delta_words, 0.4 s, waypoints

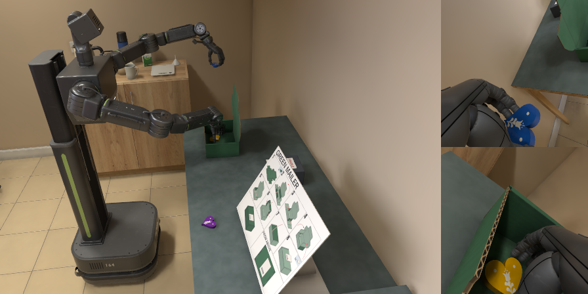R -48 886 1513, 0 100 0, 18 0 98, 58, tips 13 4 104, 18 73 106, 3 76 106, -10 74 102, -23 75 92. L -46 626 1891, 0 100 0, -88 0 47, 43, tips 13 -11 105, 18 -66 105, 3 -68 105, -11 -60 102, -23 -62 92. Base. Camera 1662, -2 53 85, 100 3 0

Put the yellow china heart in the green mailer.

R up 48 open 1t500500500i500500500m500498500r500500501l500501500 L right 0 close 14t500481497i499511499m500507499l500500500 B500500500
